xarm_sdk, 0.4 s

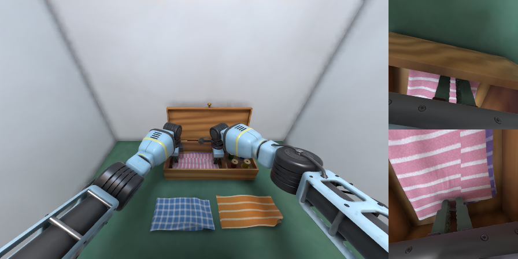R 614 -119 26, 0 0 -100, 100 0 0, 11. L 625 100 25, 0 0 -100, 100 -1 0, 11. Base. Head 0 38. Camera 151 0 609, 79 0 -62, 0 -100 0
right.set_servo_cartesian([614.5, -118.7, 25.6, -179.8, 0.3, 89.7])
right.set_gripper_position(89)
left.set_servo_cartesian([625.0, 100.1, 25.1, 179.7, 0.0, 89.2])
left.set_gripper_position(87)
base.move(0.0, 0.0, 0.0)
head.move(-0.1, 38.0)

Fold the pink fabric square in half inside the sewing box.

right.set_servo_cartesian([614.5, -119.0, 31.4, -179.8, 0.4, 89.7])
right.set_gripper_position(108)
left.set_servo_cartesian([625.0, 101.2, 30.5, 179.8, 0.0, 89.3])
left.set_gripper_position(108)
base.move(-0.1, 0.2, 0.0)
head.move(-0.2, 38.0)
